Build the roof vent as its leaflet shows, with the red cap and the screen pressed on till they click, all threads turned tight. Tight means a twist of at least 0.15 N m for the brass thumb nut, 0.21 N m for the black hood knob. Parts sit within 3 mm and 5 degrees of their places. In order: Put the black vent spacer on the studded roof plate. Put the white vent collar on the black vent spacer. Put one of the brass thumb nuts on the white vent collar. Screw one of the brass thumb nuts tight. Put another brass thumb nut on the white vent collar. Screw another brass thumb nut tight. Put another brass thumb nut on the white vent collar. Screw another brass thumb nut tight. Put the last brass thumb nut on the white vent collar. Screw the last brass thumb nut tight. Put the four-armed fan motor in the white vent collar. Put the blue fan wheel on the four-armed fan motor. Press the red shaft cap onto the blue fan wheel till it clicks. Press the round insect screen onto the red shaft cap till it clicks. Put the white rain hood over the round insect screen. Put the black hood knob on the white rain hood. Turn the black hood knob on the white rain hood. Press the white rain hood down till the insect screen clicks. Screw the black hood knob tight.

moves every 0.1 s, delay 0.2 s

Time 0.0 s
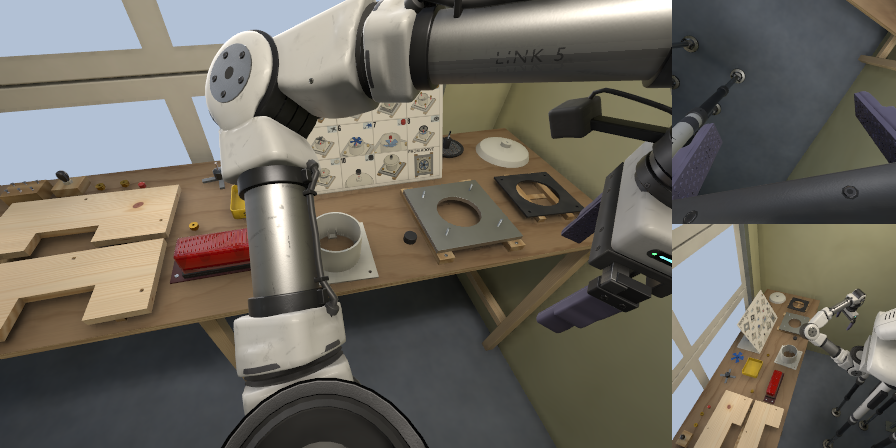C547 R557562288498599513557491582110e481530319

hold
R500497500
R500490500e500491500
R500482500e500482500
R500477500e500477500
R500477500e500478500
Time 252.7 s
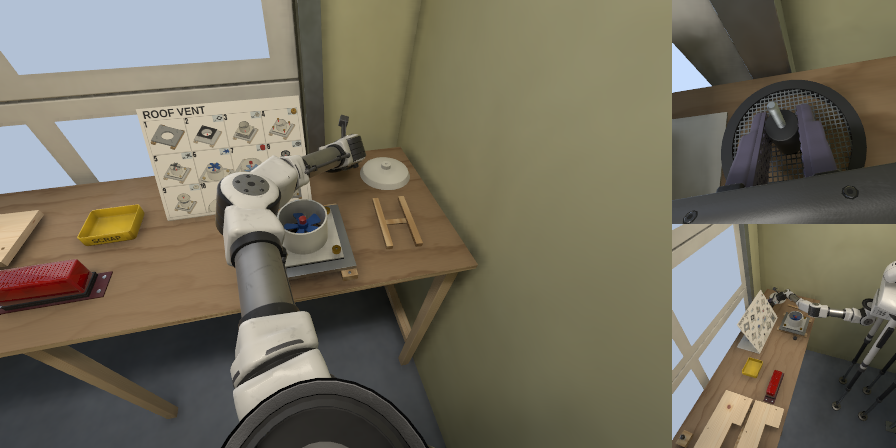C547 R495628445478557579597500526023e459572325

R520471444499512499500
R520470444500513500500
R519471444500512500500e474468472
R519471444499512500500e478469472
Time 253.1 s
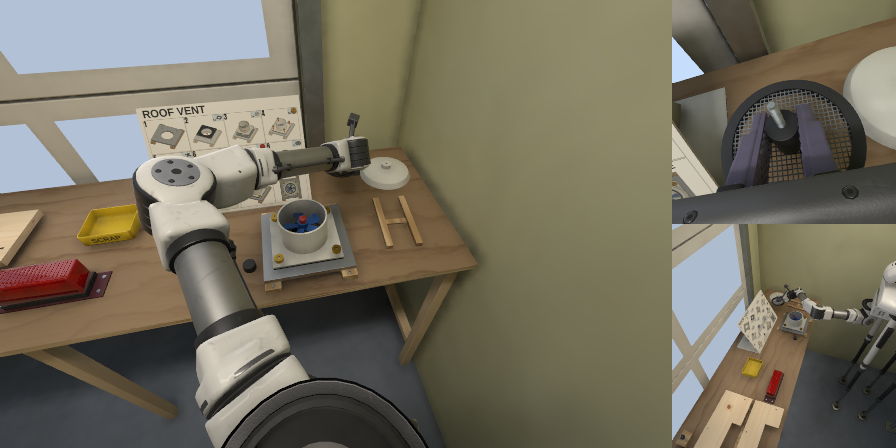C547 R503616421492557582600500509023e444559314

R520471443499511500500
R519472445500510500500e478490474
R516477454500508500500e482497479
R511483467500506500500e489496485
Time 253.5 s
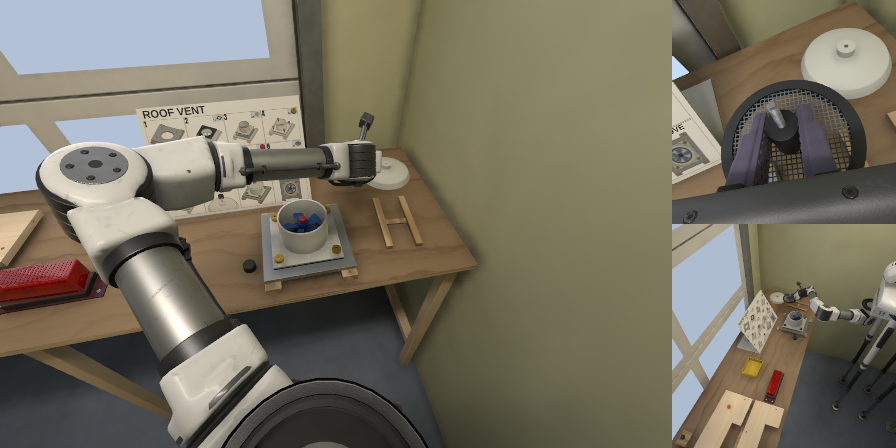C547 R511604398505557582600500494023e434550303

R507491482
hold
hold
hold
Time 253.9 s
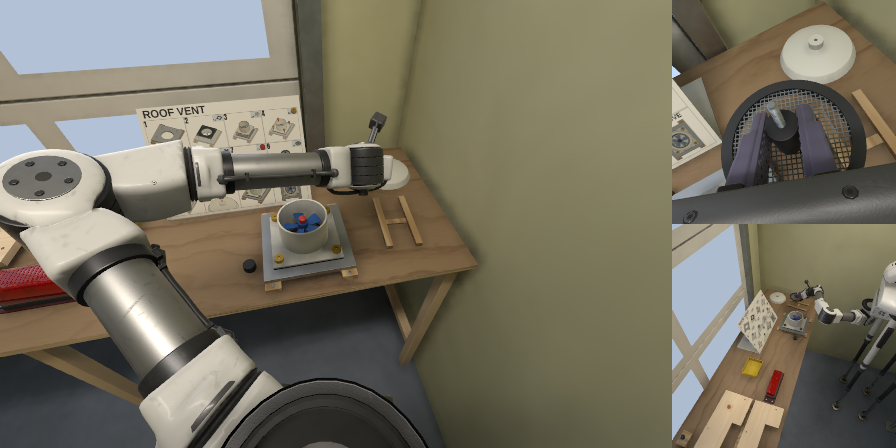C547 R515599389509557582599500488023e431548299

R500499500
B499505500
B499514500
B498524500
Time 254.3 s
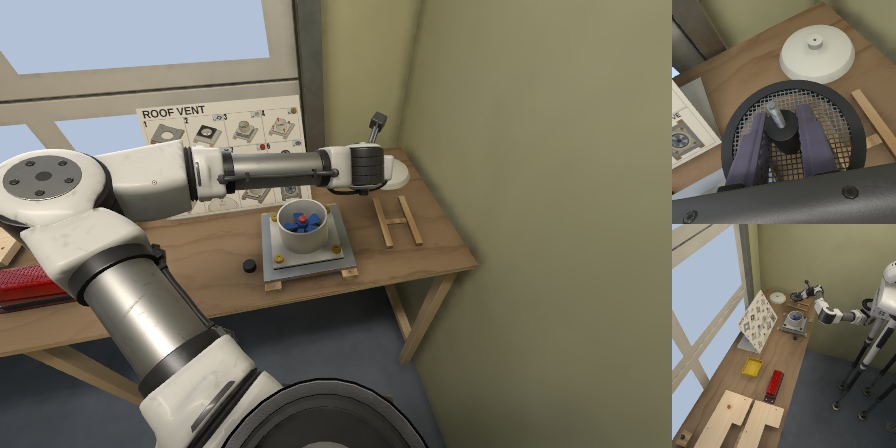C547 R514599389509557581599500488023e431548298

B497531500
B497534500
B497531500
B497525500
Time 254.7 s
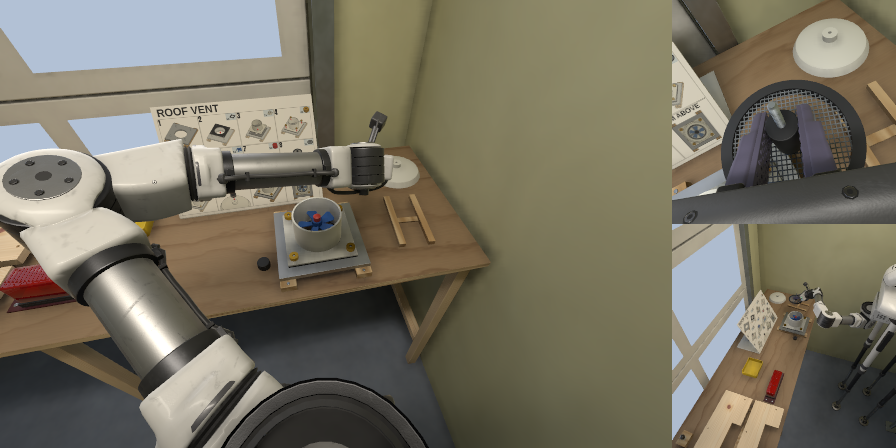C547 R515599389509557582599500488023e431548299

B498516500
hold
hold
hold
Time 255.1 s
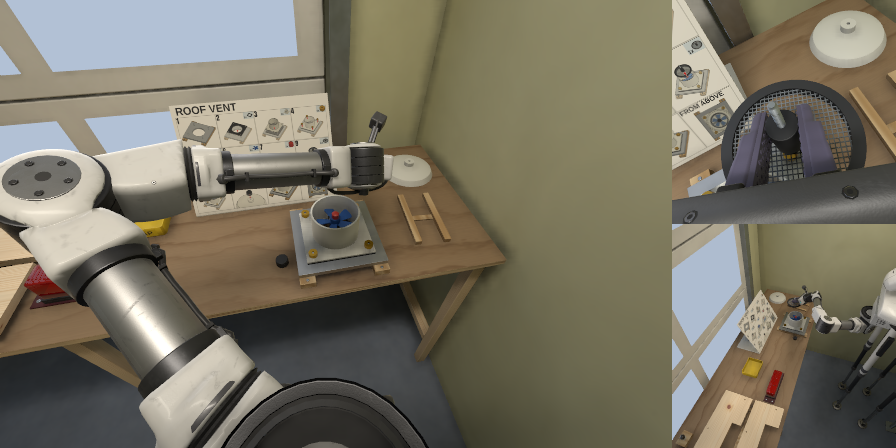C547 R515599389510557582599500488023e432548299

hold
hold
hold
hold
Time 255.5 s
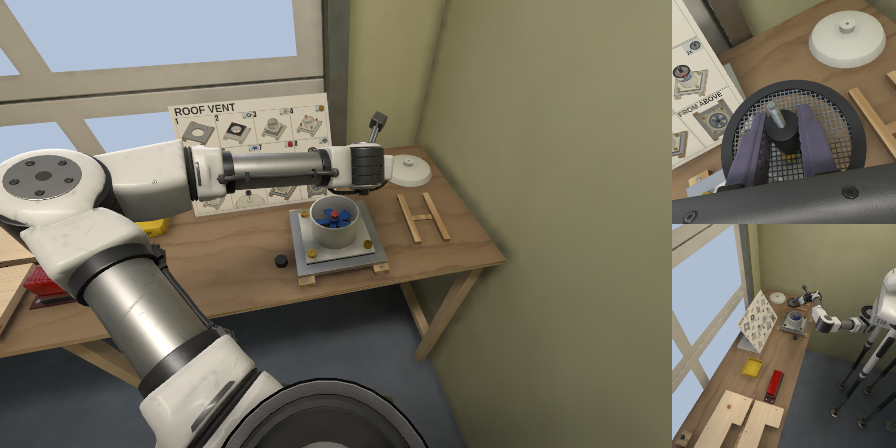C547 R515599389509557582599500488023e432548299

R491504490500506500500
R480509479500512500500
R472513470500518500500
R470515465500522499500
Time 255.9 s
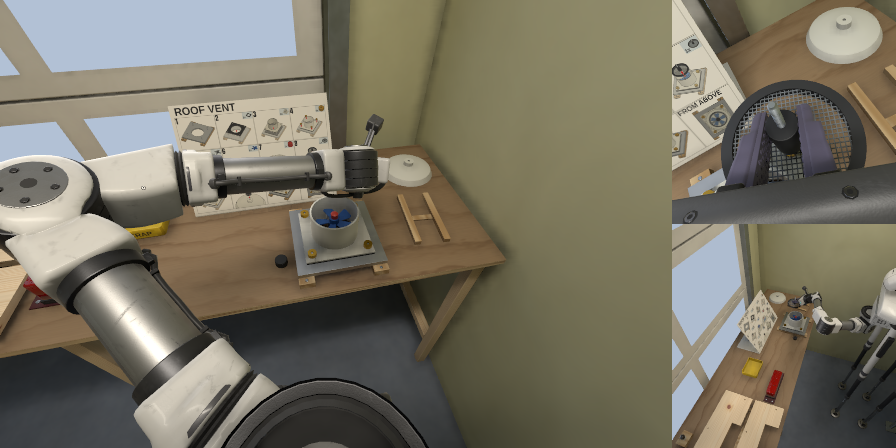C547 R511601385516557580598501480023e426549292

R468516463499524499500e475491434
R469515464499522500500e484486440
R475510473500514500500e491490457
R482506483e496493473
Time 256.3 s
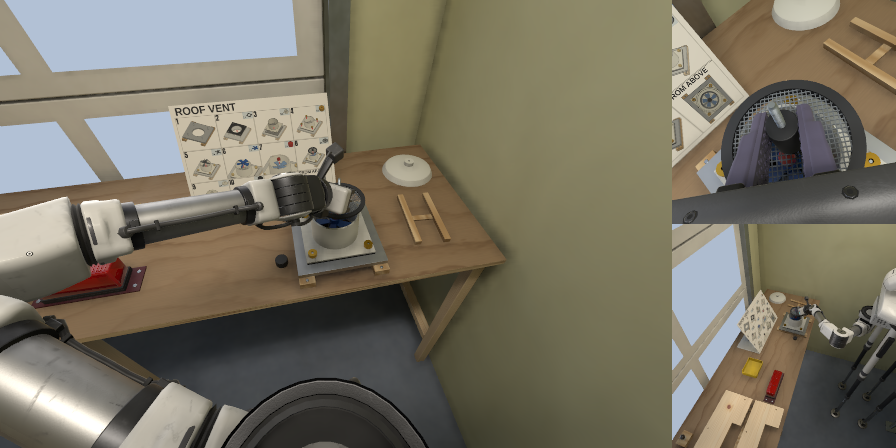C547 R498608370541558571587500450023e415547266

R490504491500501500500e500494487
R496502496
hold
hold
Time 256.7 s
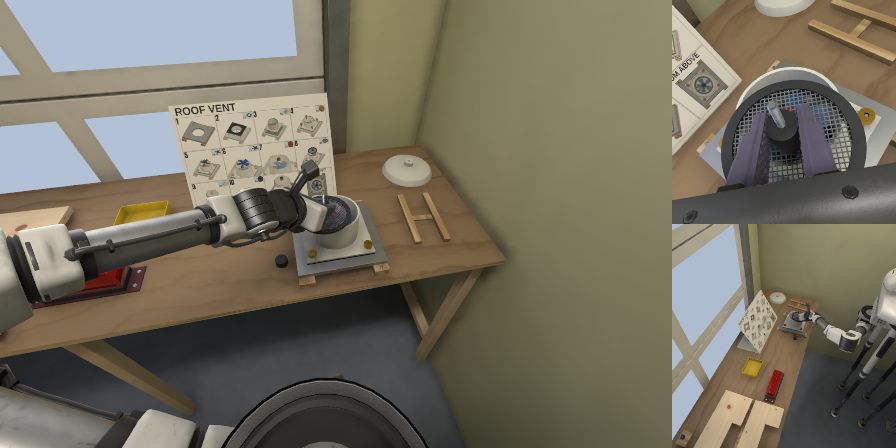C547 R493609365544557569584500446023e414545258

R507503513
R515506525
R516511526501500501500
R511513518
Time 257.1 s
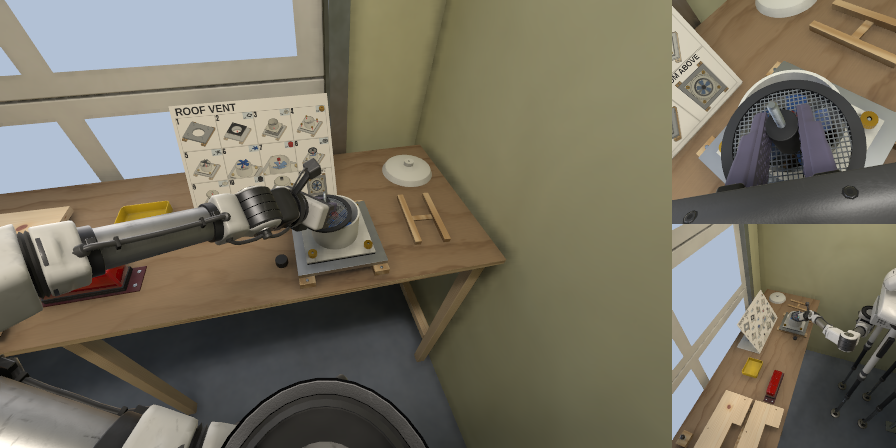C547 R496611370544557569584500446023e414548265

R505508508
hold
R500500500
hold
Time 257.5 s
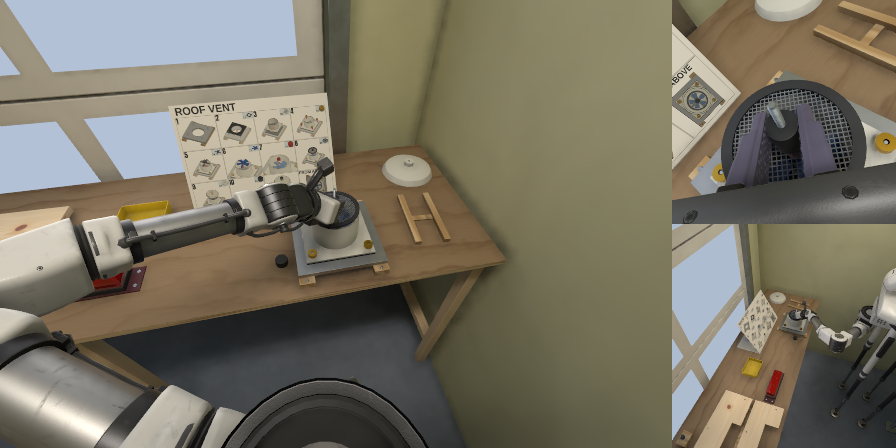C547 R499614374543557570584501446023e414555271

hold
R500501500
R500502500
R500503500
R500503500
R500503500
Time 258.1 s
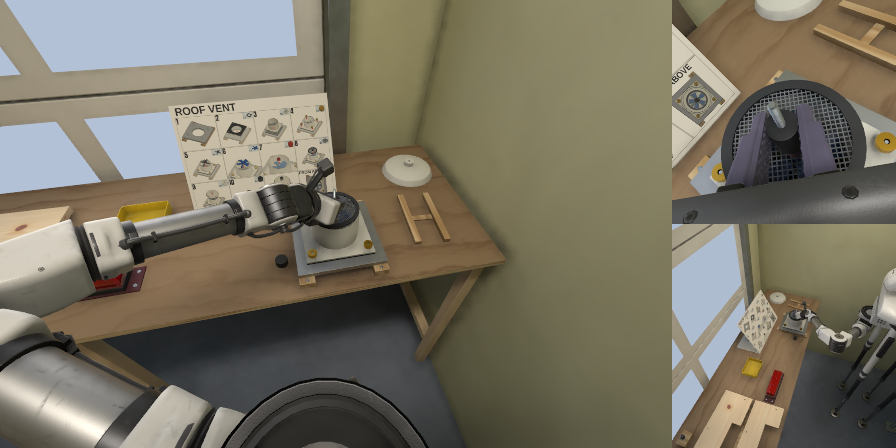C547 R499615374543557570584501446023e414556271

R499503500
R499503500
hold
R500504500
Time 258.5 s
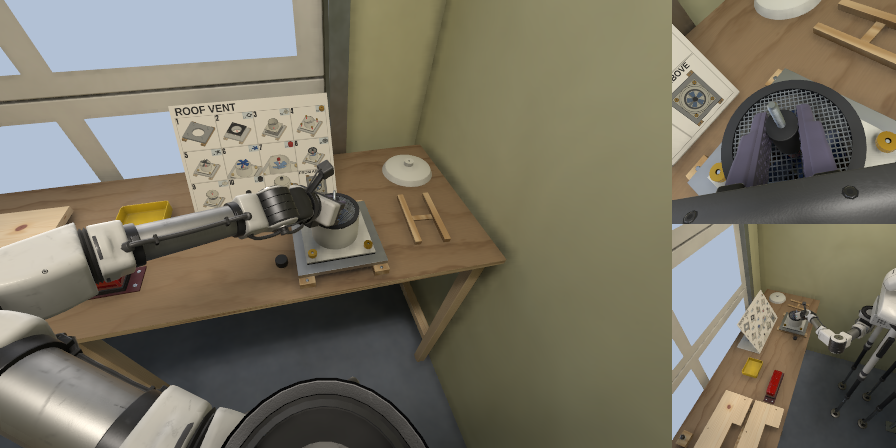C547 R499616375544557570584501446023e413557271

hold
R500500500500500500500
hold
hold
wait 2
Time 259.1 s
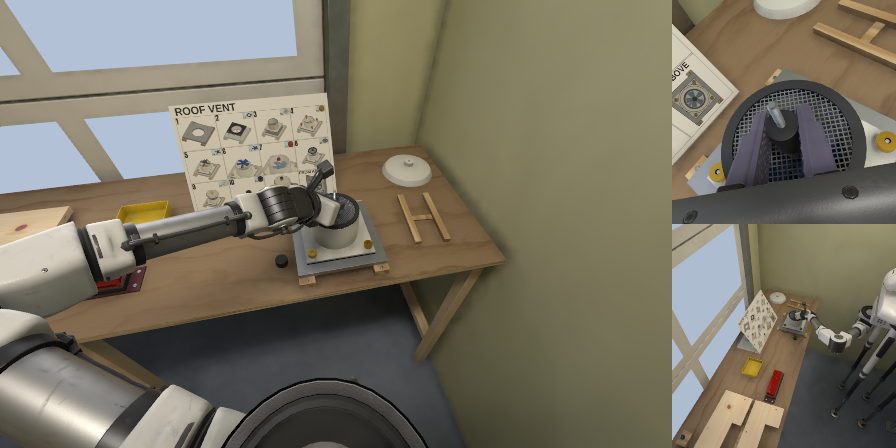C547 R499616374544557569584501446023e414557271

hold
R500501500
R499503500
R499506500
R499508500
R499511500
R499513500
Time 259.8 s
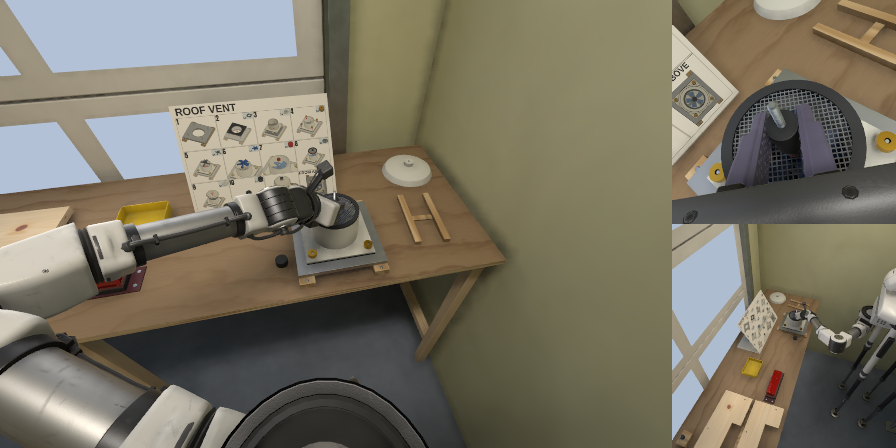C547 R499616375544557570584501446023e413557271

R499515500
R500501501499500500500
hold
R500502501
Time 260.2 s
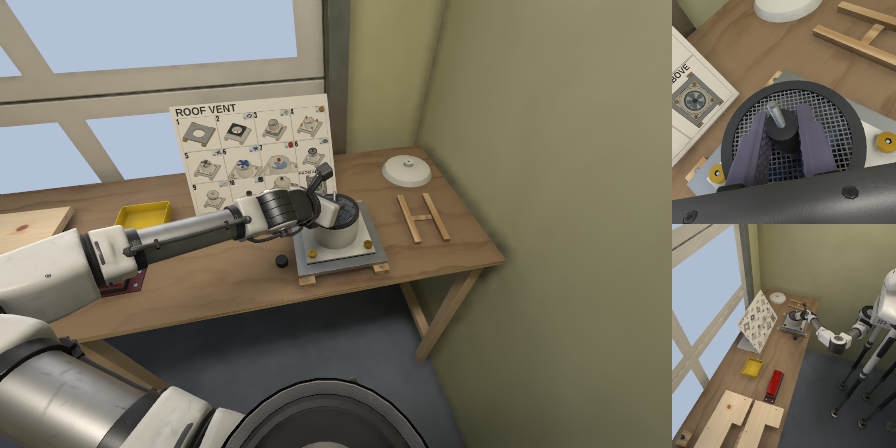C547 R499616375545556570584500446023e413558271

hold
R500502500500500501500
hold
hold
R499501500
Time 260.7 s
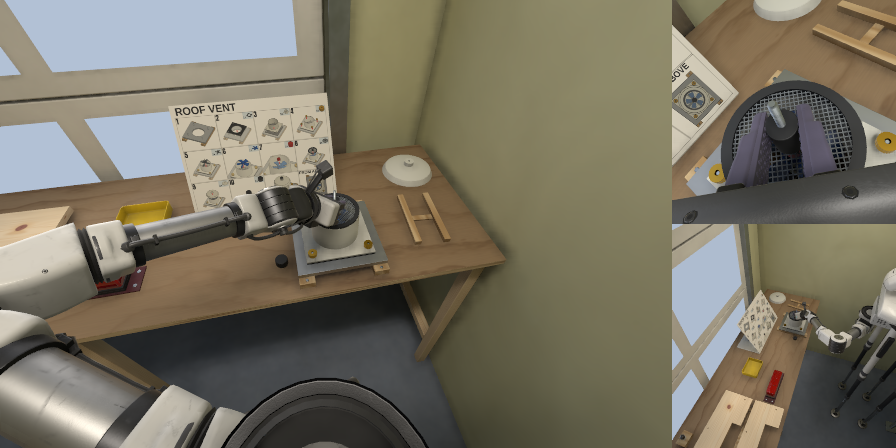C547 R499616375544556570584501446023e413557271

R499500500
R500499500
hold
hold
hold
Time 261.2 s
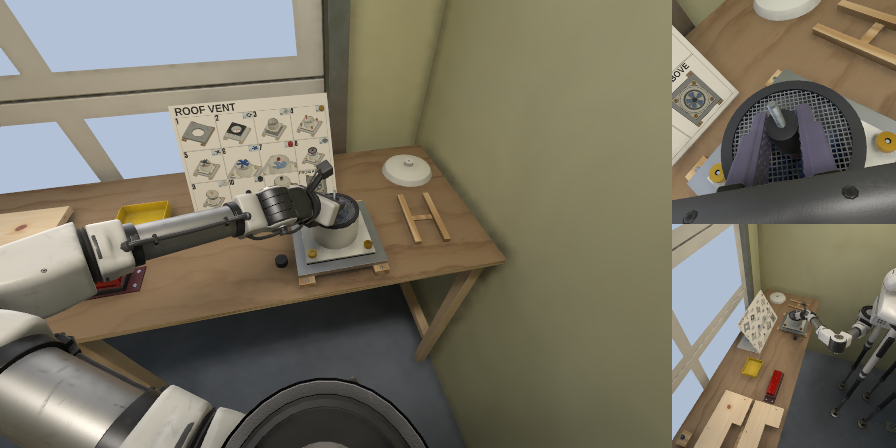C547 R499616375544557570584501446023e414557271

R499501500
R499503500
R499505500
R500508500
R500510500499500501500
R499512500
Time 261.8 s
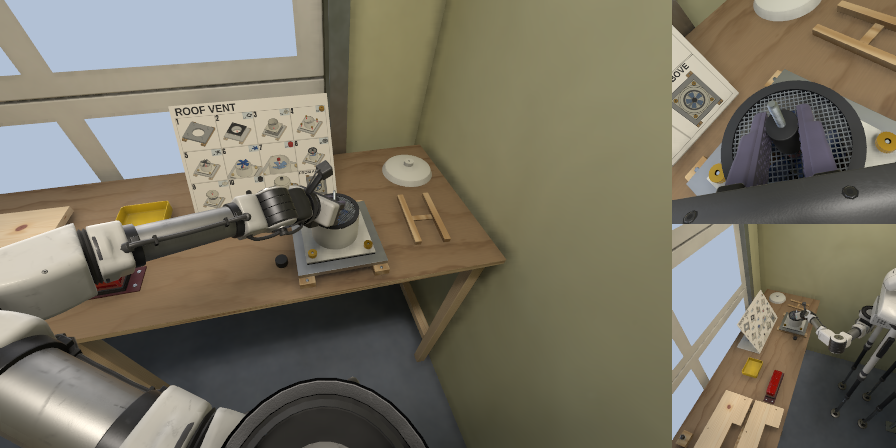C547 R499616375545556570584501446023e413557271

R499515500
R499517500
R499519500
R499521500
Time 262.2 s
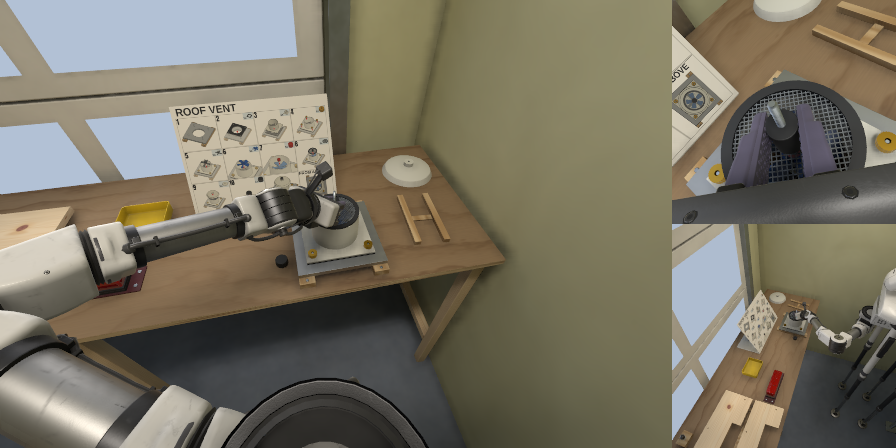C547 R499616375545555570584501446023e413559272

R500502501499500501500
hold
hold
hold
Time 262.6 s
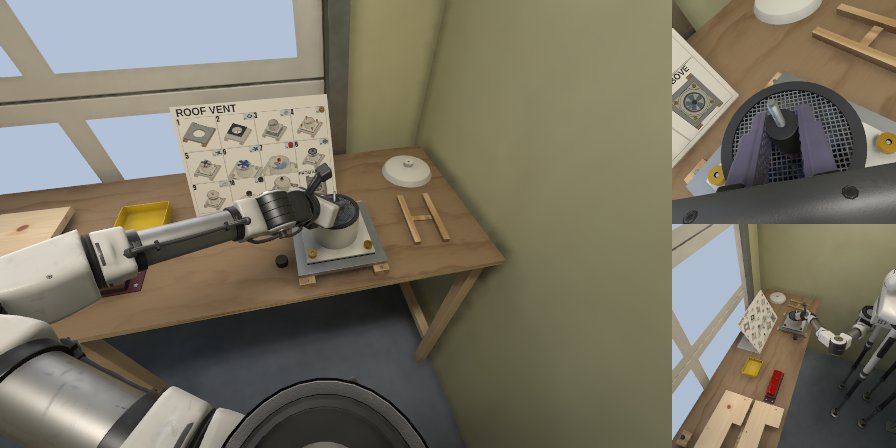C547 R499616375545555570584501445023e413558270

hold
R499502500
R499502500498499502500
R499501499
